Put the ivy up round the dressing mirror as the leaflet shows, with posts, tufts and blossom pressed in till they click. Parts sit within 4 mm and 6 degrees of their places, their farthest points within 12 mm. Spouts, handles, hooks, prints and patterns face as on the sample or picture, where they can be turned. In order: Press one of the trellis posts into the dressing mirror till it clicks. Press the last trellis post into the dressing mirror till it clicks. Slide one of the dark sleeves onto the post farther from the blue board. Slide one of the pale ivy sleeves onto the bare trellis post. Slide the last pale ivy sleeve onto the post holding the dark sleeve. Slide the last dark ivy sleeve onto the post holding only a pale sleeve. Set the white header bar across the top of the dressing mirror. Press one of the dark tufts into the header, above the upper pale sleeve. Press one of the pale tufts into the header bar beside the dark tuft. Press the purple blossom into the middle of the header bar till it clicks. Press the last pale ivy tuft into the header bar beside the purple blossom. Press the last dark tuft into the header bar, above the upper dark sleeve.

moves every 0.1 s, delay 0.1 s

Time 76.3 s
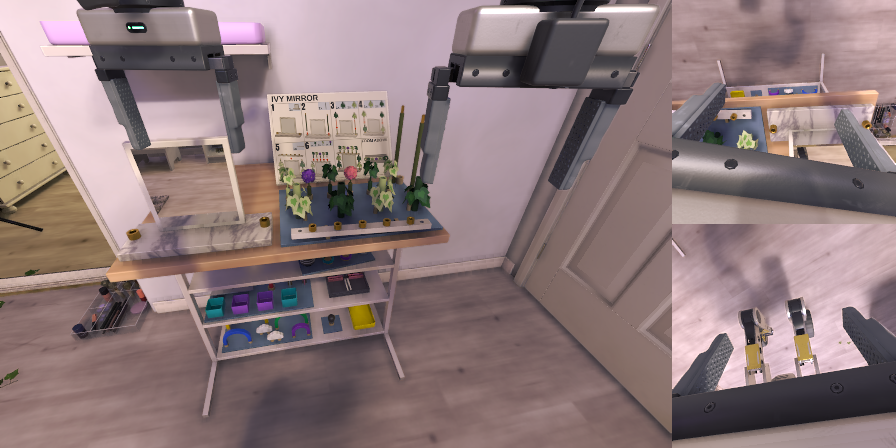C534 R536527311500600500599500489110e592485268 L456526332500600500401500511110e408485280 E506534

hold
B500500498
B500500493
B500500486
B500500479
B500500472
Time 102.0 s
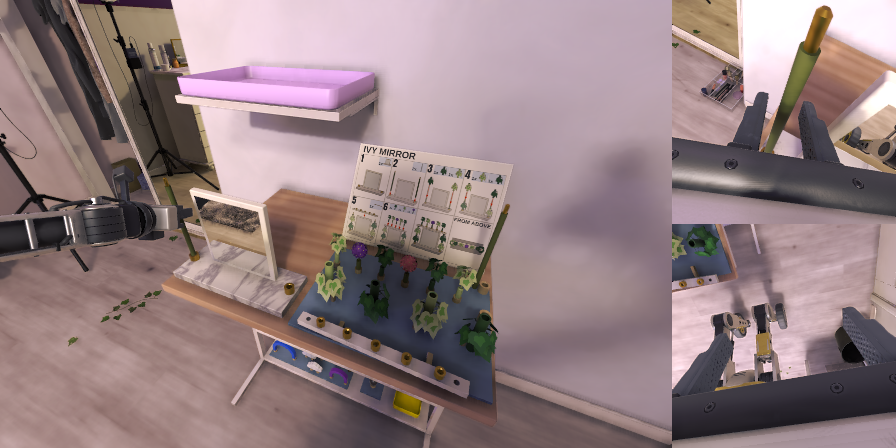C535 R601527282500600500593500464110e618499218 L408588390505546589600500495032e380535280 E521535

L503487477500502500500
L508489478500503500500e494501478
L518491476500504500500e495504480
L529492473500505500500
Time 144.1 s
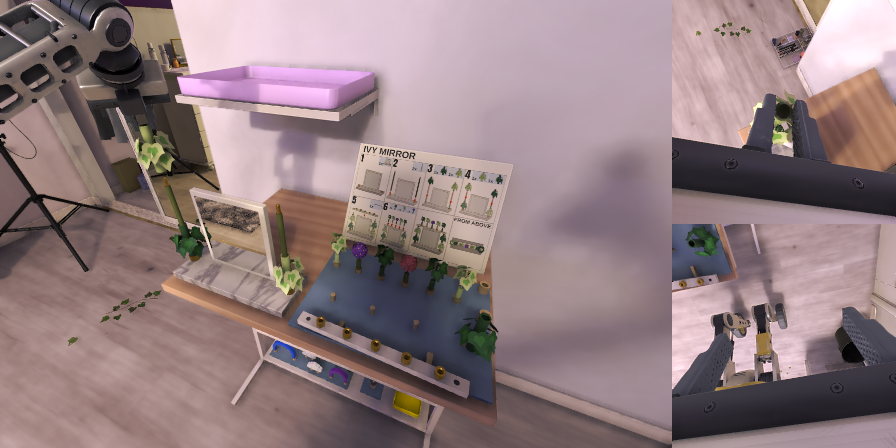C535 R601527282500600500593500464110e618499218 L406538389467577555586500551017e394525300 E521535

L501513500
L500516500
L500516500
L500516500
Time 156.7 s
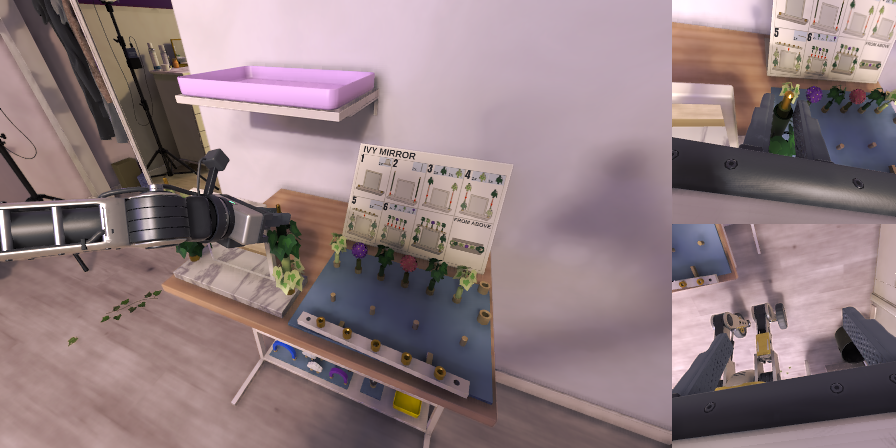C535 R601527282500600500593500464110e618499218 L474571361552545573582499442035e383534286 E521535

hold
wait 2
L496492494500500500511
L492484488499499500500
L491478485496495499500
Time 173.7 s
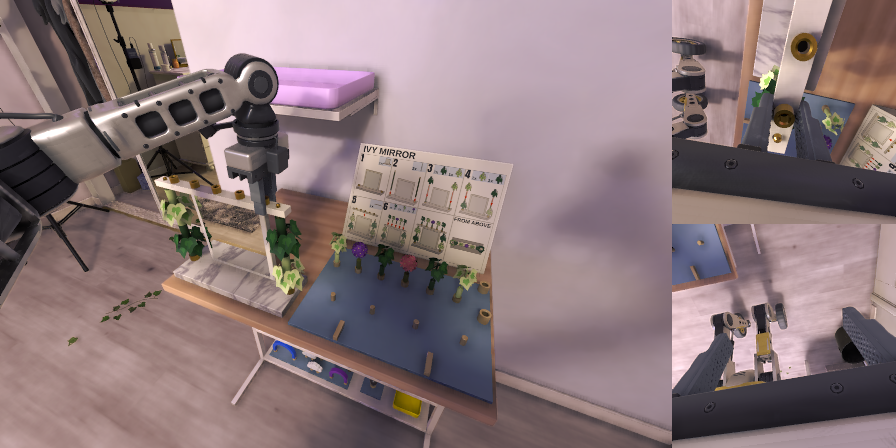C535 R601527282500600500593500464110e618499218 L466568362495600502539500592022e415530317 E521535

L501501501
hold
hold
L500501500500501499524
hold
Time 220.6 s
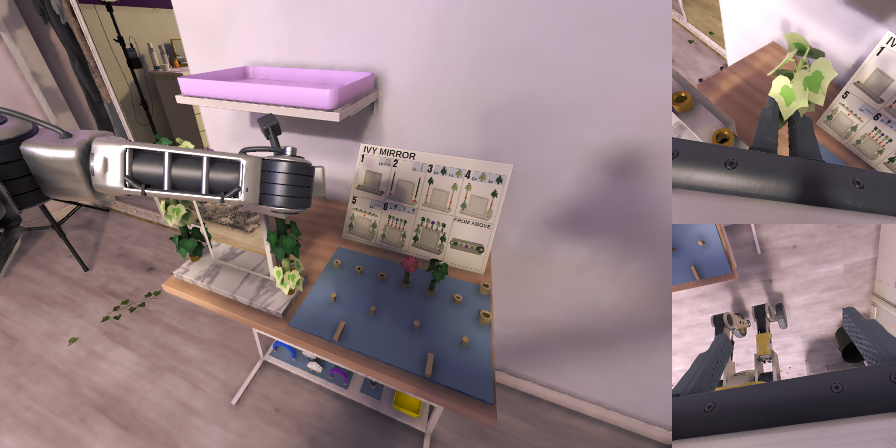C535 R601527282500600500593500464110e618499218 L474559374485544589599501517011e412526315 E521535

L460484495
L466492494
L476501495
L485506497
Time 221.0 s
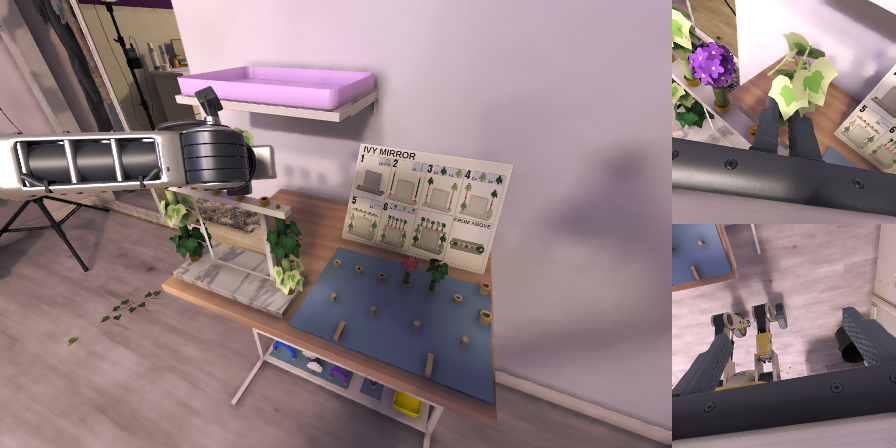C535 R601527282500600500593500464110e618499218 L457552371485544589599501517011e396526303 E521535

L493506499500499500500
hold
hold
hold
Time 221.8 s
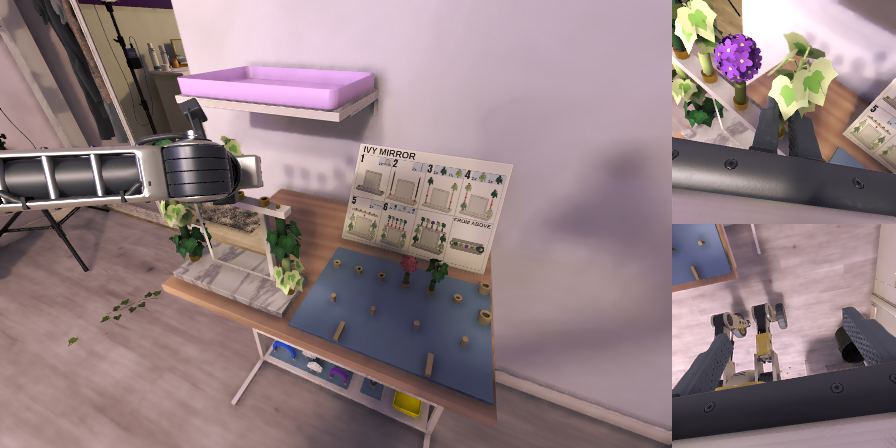C535 R601527282500600500593500464110e618499218 L453555370484544589598501517011e393528300 E521535

L500506500
L500506500
L500506500
L500507500
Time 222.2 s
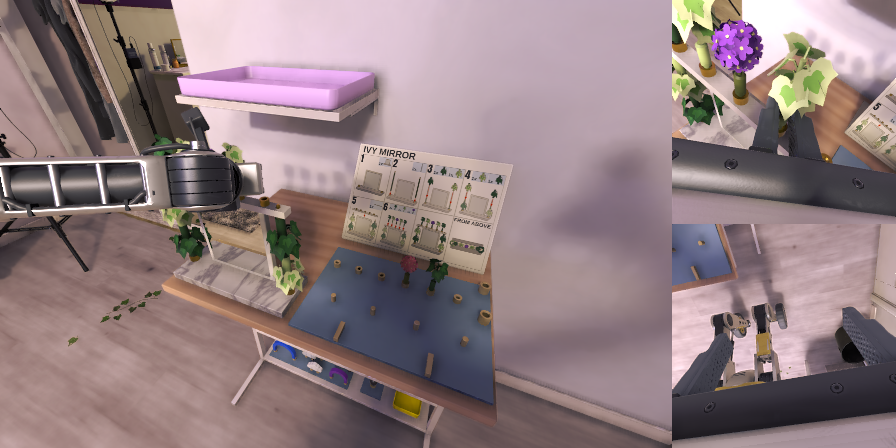C535 R601527282500600500593500464110e618499218 L453558370484544589598501517011e393529300 E521535

L500511500498500500500
L499515500496500500500
L498521500494500501500
L497525500493500501500
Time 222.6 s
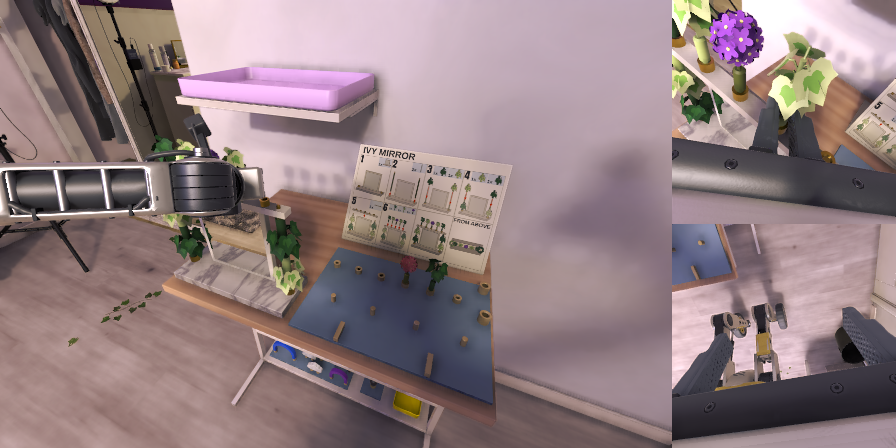C535 R601527282500600500593500464110e618499218 L453560371484544589598501518011e393530301 E521535

L496527500492500501500
L496529500
hold
L497528500
L498520501494500501500
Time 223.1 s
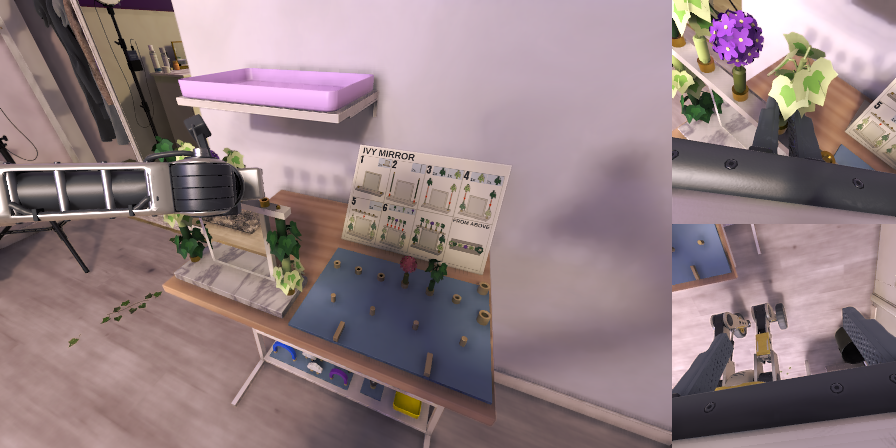C535 R601528282500600500593500464110e618499219 L452560371484544589598501517011e393530301 E521535

L499512501497500501500e499498500
L499506500499500501500e500497500
L500502500500500501500
hold
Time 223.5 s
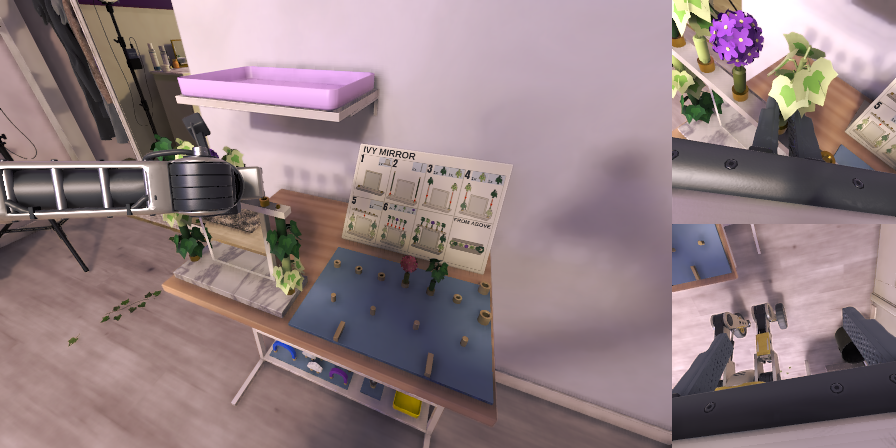C535 R601527282500600500593500464110e618499218 L453559370484543589598500518011e393529300 E521535

hold
hold
hold
L500501501500500501518
hold
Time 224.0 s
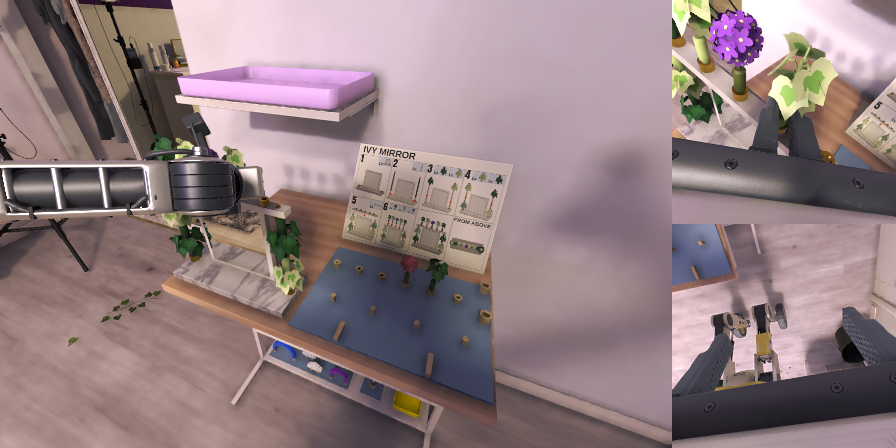C535 R601527282500600500593500464110e618499218 L453559370484543589598500518011e393529300 E521535

L500501500
hold
hold
hold
L502498491
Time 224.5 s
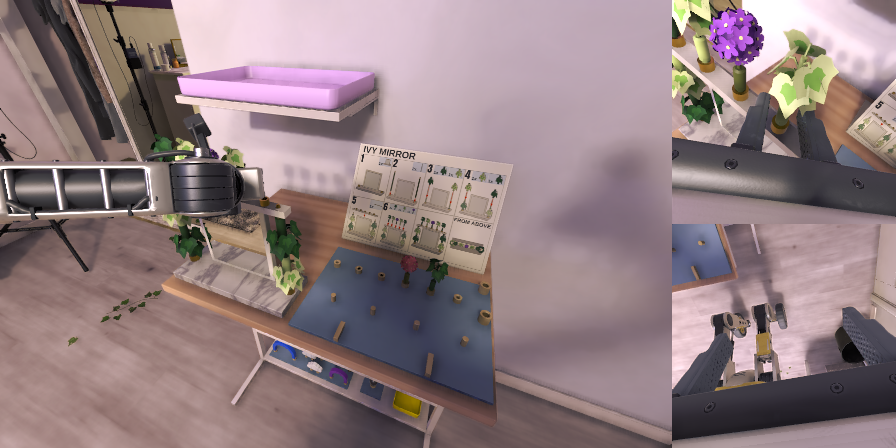C535 R601527282500600500593500464110e618499218 L453560370484543589598501518029e393529300 E521535

L504496481
L505495477500501500500
L508495478500503500500
L517497481500505500500
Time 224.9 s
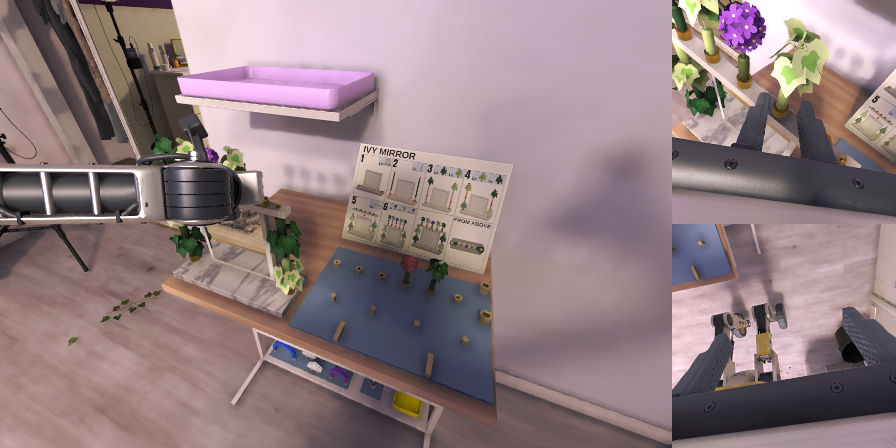C535 R601527282500600500593500464110e618499218 L454558364484543589599501517029e393529299 E521535

L527499483500506500500
L538501483499507500500
L546504483499508500500e531491528
L550512486499509500500
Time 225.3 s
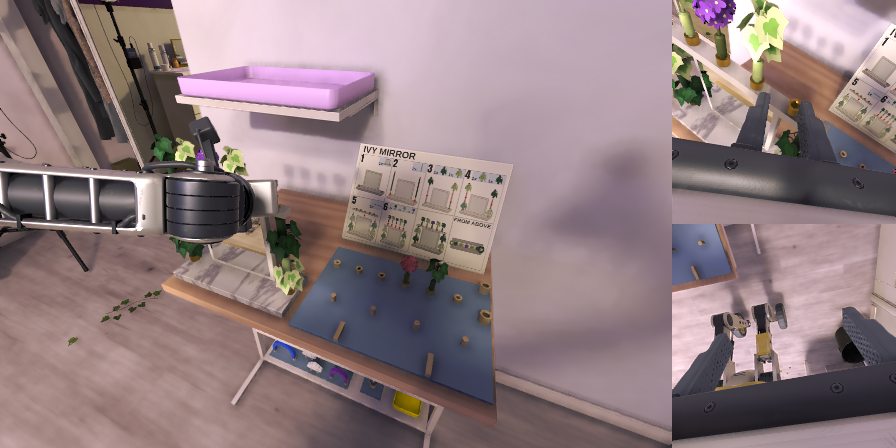C535 R601527282500600500593500464110e618499218 L465557356492544590600501508029e398527305 E521535

L549518489500509500500
L547524492500509499500
L546528494500510499500
L545531496499510500500
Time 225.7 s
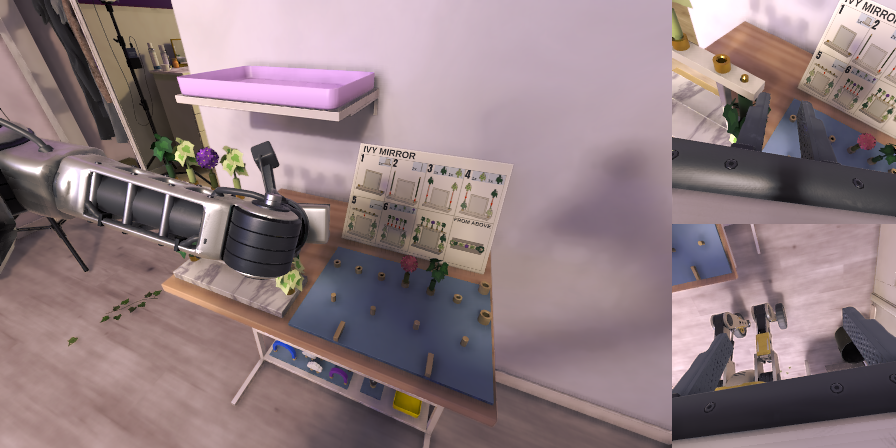C535 R601527282500600500593500464110e618499218 L486564351504544590600501495029e415528316 E521535

L544533497499510500500
L542534498500510500500
L541535500500510500500e532517507
L540536501500509500500e532517505
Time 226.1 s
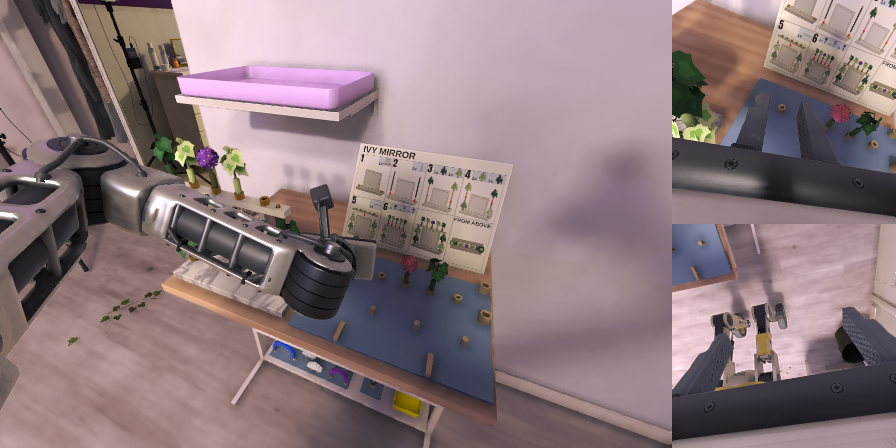C535 R601527282500600500593500464110e618499218 L506579349517544588598501480029e430535322 E521535

L540536502499509499500e530517503
L539537502499510499500
L538537503500510500500
L539536502500510500500
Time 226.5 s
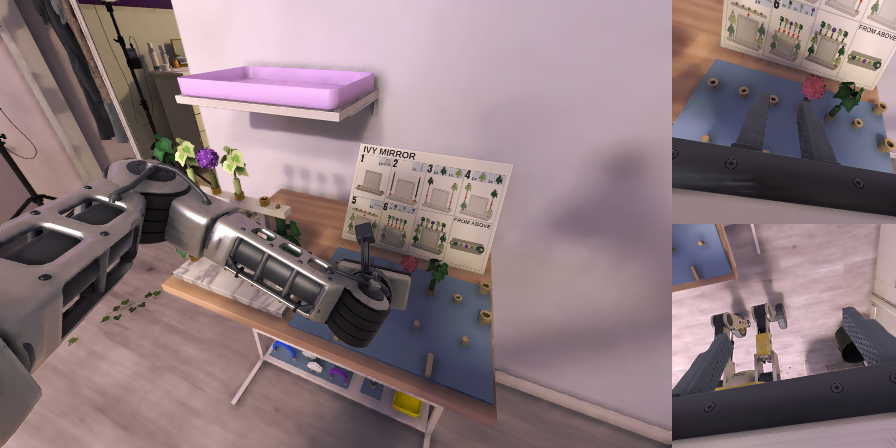C535 R601527282500600500593500464110e618499218 L523595350529545584594500467029e443543324 E521535

L539535501499510500500
L537531500499509500500
L534526501500508500500
L528519505500506500500
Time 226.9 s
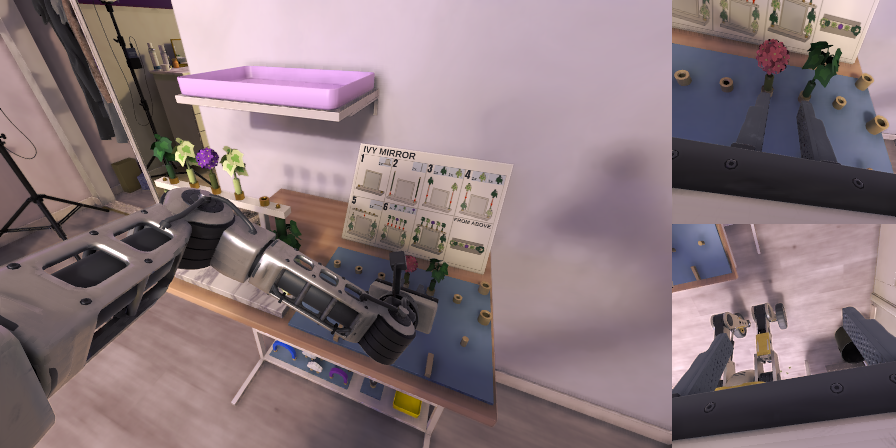C535 R601527282500600500593500464110e618499218 L540610351541545579589500454029e455552322 E521535

L520514508499504500500
L511507507
L503502503500501500500
hold
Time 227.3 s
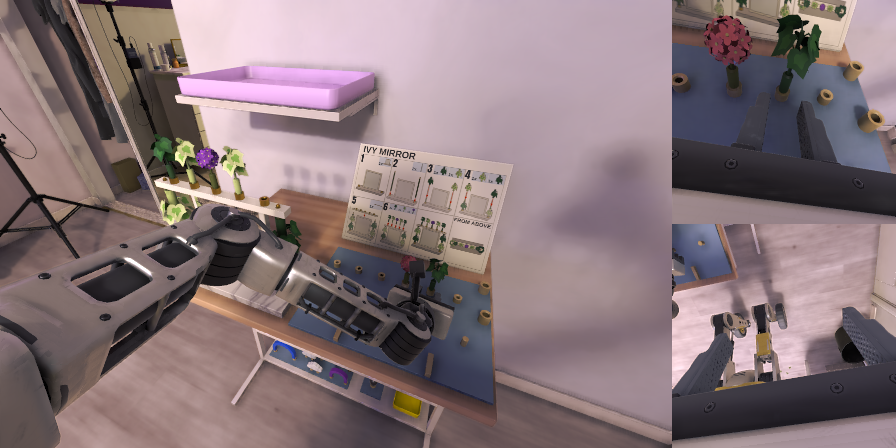C535 R601527282500600500593500464110e618499218 L549616353546546576586500449029e462555320 E521535

hold
hold
L504502508
L509505516
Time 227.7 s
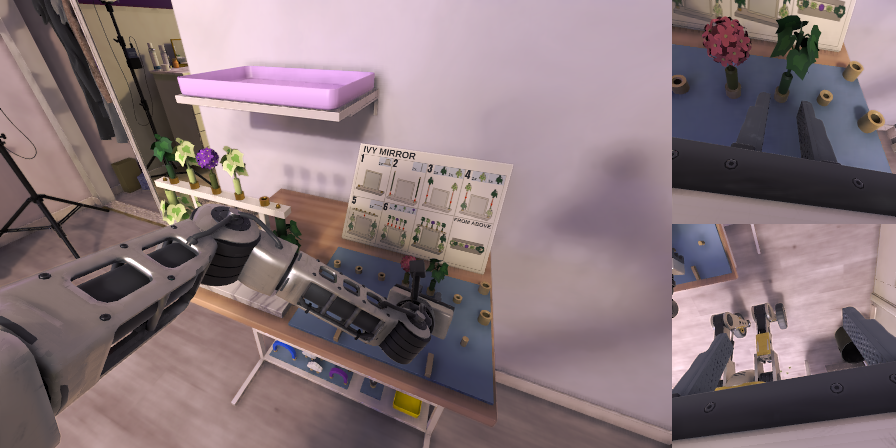C535 R601527282500600500593500464110e618499218 L549616353546546576585500448029e462555320 E521535

L512507519
L511506518
L509505515
L506504511500500499500
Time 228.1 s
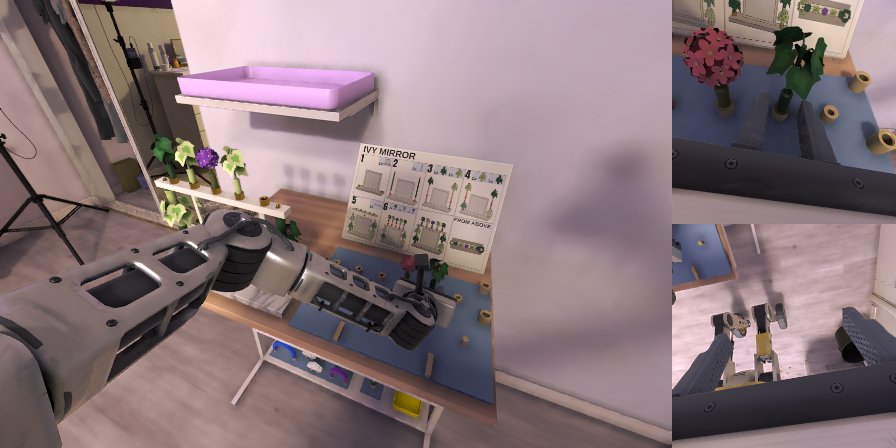C535 R601527282500600500593500464110e618499218 L554618360546545576586500448029e466557318 E521535

L504502506
hold
hold
hold
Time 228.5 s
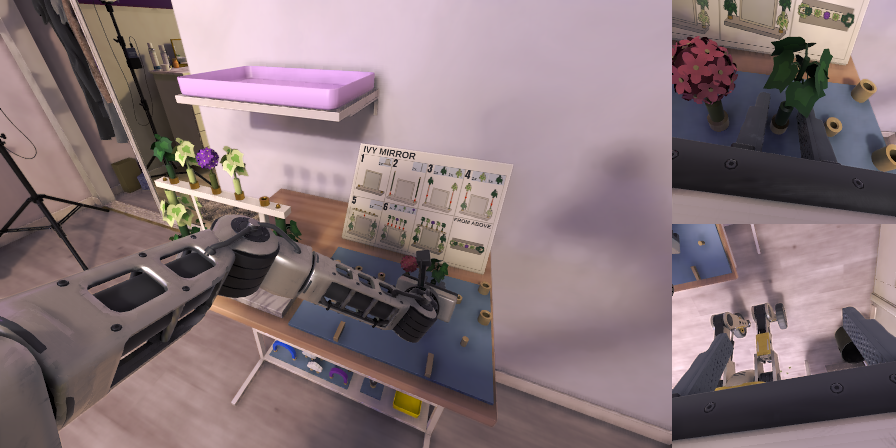C535 R601527282500600500593500464110e618499218 L556619364547545576585499448029e468558318 E521535

L499500500500500500479
hold
L500500500
hold
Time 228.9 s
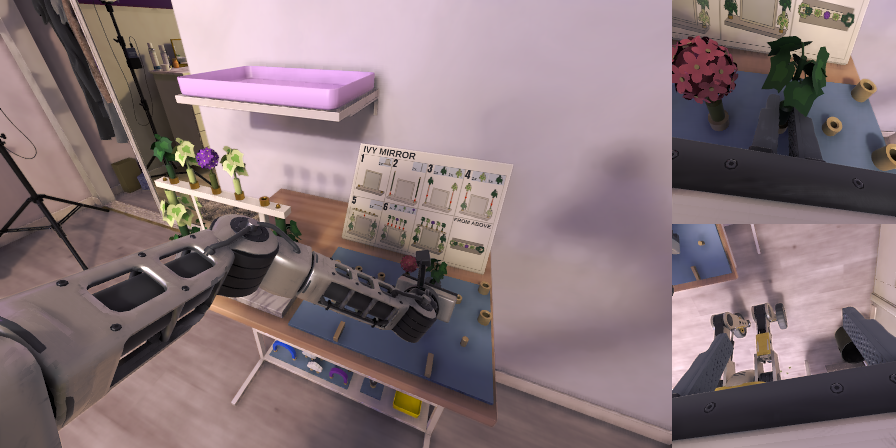C535 R601527282500600500593500464110e618499218 L556619364547545576585499448011e468558318 E521535

hold
L500500500500500500496
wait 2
L500499500502500500500
L501498500503500500500
L501495500
L500492500e500492503
L500488500
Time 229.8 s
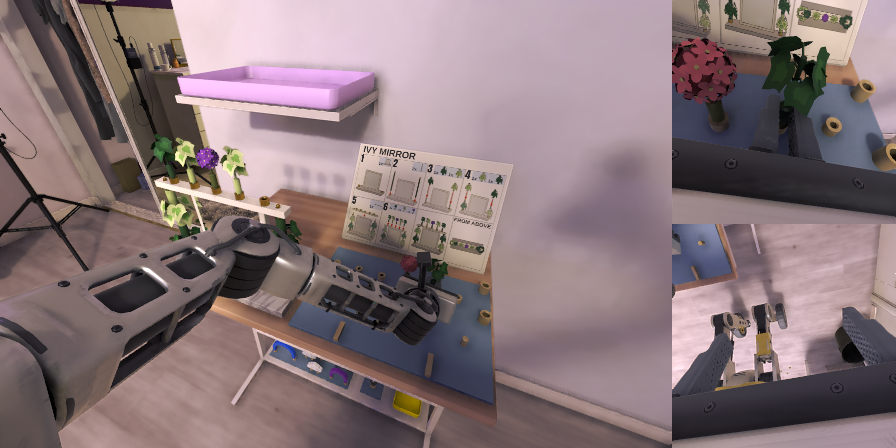C535 R601527282500600500593500464110e618499218 L556618363546543577586501448011e468558318 E521535

L500488500
L500492500
hold
L500499500
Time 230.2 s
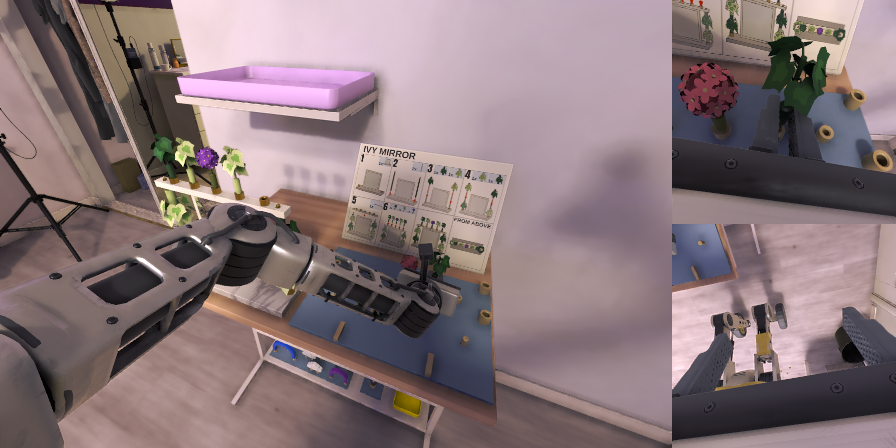C535 R601527282500600500593500464110e618499218 L556614363546543577586501448011e468554319 E521535

hold
L499499499
L496496495
L492491490
L486485486
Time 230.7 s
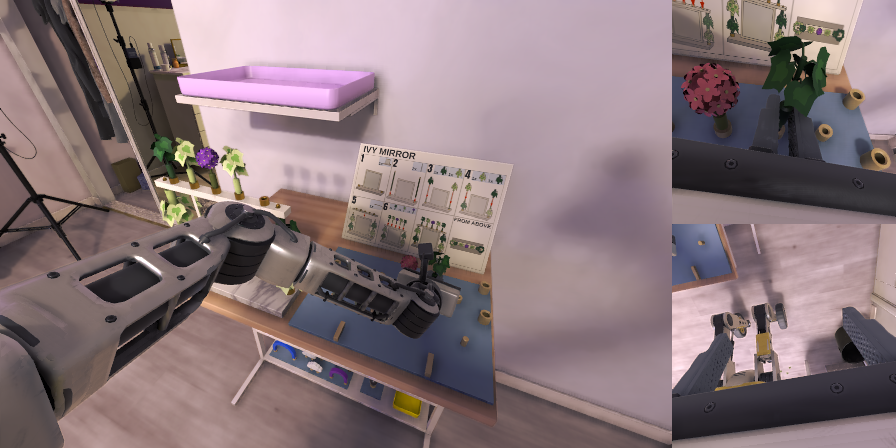C535 R601527282500600500593500464110e618499218 L555613362547543577585501448011e467554319 E521535

L479481484
L472475485
L466471487
L461468492500501500500
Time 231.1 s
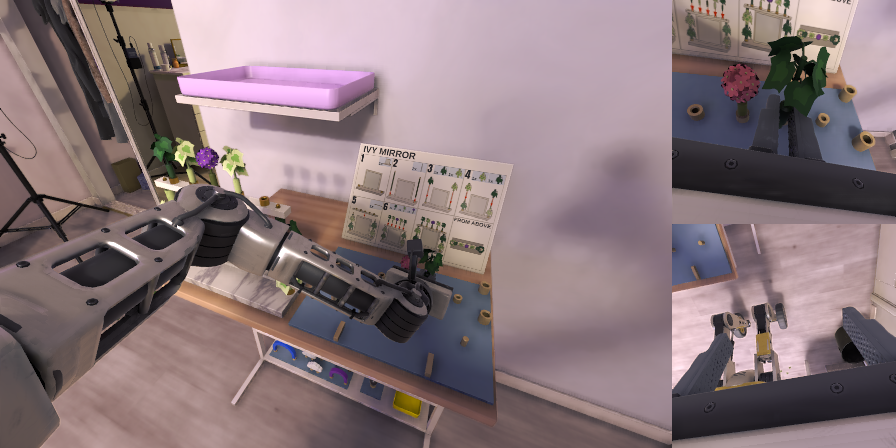C535 R601527282500600500593500464110e618499218 L546605356547543577585501448011e457548323 E521535

L459467497
L458468503e455472499
L458468506
L458468507
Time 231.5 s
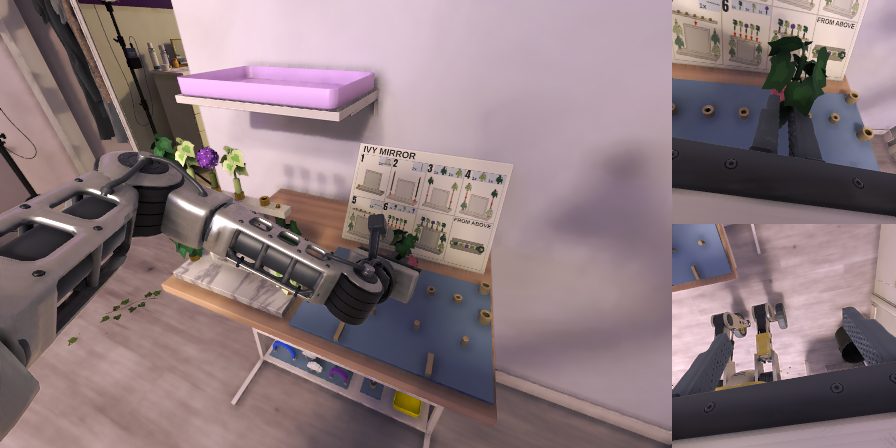C535 R601527282500600500593500464110e618499218 L529591354548543577585501447011e438537324 E521535

L459468507
L459468508
L459468509
L460467509
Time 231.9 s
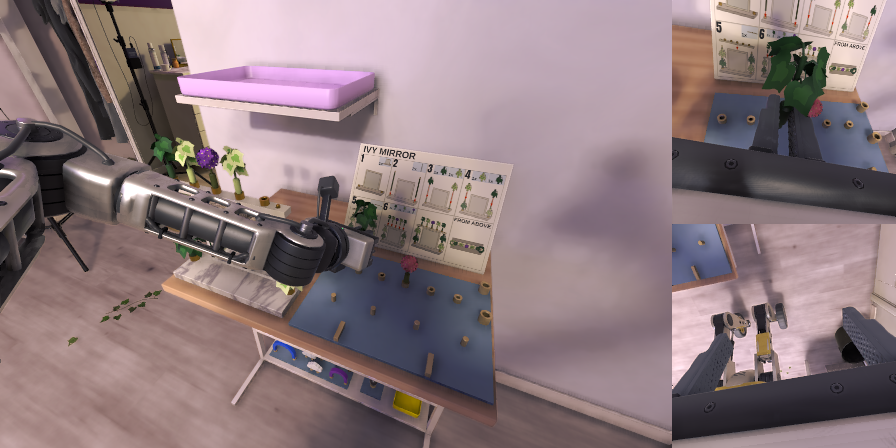C535 R601527282500600500593500464110e618499218 L511577357547543577585501447011e417528318 E521535

L460467509
L459468509
L459470509500501500500
L458472509
